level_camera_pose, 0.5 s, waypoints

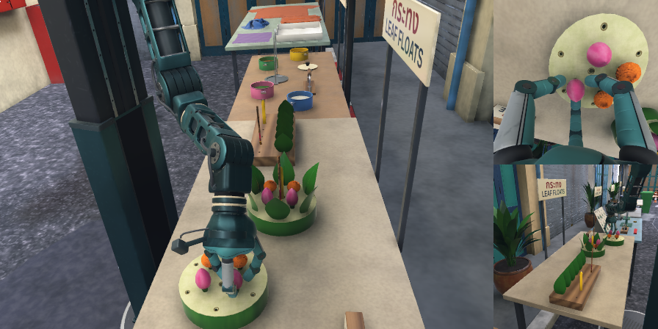R -68 552 526, -3 100 1, 12 -1 99, 36, tips 0 -27 152, 22 13 152, -22 13 152. Base. Camera 629, -4 50 87, 100 8 0
R483638381497600501512499599036t500500500i500500500m500500500 B500500500

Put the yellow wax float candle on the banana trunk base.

R483632381497600501512499599038t500499500i501500500m499500500
